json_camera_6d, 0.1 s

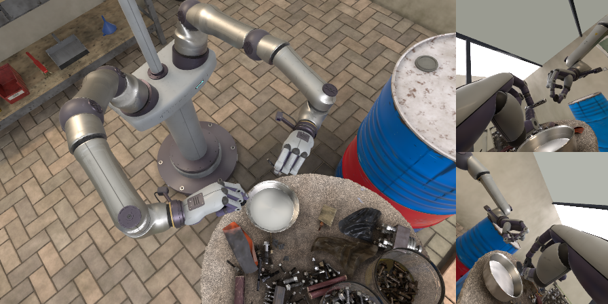R 32 129 731, 77 27 58, 59 -65 -48, 0, tips 16 33 136, 24 68 138, 6 32 79, -11 27 71. L 129 69 770, -44 89 8, 15 -2 99, 0, tips 17 -41 113, 24 -58 114, 5 -32 79, -11 -28 70. Camera 837, -9 -46 -89
{"right": {"position": [0.032, 0.129, 0.731], "rotation": [-0.243, -0.713, 0.658, 0.588, -0.648, -0.484], "gripper": 0.000, "thumb": [0.016, 0.033, 0.136], "index": [0.024, 0.068, 0.138], "middle": [0.006, 0.032, 0.079], "ring": [-0.011, 0.027, 0.071]}, "left": {"position": [0.129, 0.069, 0.770], "rotation": [-0.884, -0.451, 0.126, 0.150, -0.019, 0.988], "gripper": 0.000, "thumb": [0.017, -0.041, 0.113], "index": [0.024, -0.058, 0.114], "middle": [0.005, -0.032, 0.079], "ring": [-0.011, -0.028, 0.070]}}

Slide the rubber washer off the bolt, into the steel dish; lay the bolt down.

{"right": {"position": [0.047, 0.152, 0.721], "rotation": [-0.207, -0.626, 0.752, 0.646, -0.665, -0.376], "gripper": 0.000, "thumb": [0.019, 0.046, 0.133], "index": [0.023, 0.055, 0.133], "middle": [0.005, 0.032, 0.079], "ring": [-0.011, 0.027, 0.070]}, "left": {"position": [0.154, 0.067, 0.777], "rotation": [-0.910, -0.379, 0.168, 0.208, -0.068, 0.976], "gripper": 0.000, "thumb": [0.018, -0.044, 0.111], "index": [0.024, -0.053, 0.110], "middle": [0.005, -0.031, 0.080], "ring": [-0.011, -0.028, 0.070]}}
